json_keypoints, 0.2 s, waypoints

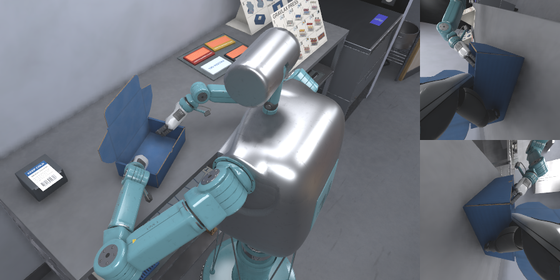R 520 -92 26, 62 7 -78, -8 100 3, 5, tips 12 48 124, 21 67 124, 4 69 125. L 483 155 37, 64 8 -77, -17 98 -4, 18, tips 15 -31 123, 22 -65 125, 4 -62 124. Base. Camera -160 666 1040, 35 -58 -73, -85 -53 2
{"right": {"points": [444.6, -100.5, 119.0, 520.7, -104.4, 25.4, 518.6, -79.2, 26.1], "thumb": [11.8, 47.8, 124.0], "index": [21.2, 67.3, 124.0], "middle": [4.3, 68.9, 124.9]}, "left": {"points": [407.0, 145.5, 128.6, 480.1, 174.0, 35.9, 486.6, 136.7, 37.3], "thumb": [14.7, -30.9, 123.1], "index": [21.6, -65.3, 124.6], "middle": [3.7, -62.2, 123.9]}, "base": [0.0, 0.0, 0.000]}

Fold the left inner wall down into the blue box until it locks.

{"right": {"points": [444.0, -103.1, 111.2, 521.1, -104.9, 18.6, 519.3, -84.4, 19.1], "thumb": [14.7, 59.0, 120.0], "index": [21.2, 63.1, 124.0], "middle": [4.3, 62.7, 123.8]}, "left": {"points": [406.3, 146.6, 127.2, 480.3, 171.0, 35.2, 484.8, 148.5, 35.7], "thumb": [17.2, -55.2, 113.8], "index": [20.6, -48.1, 119.0], "middle": [4.9, -53.1, 120.8]}}
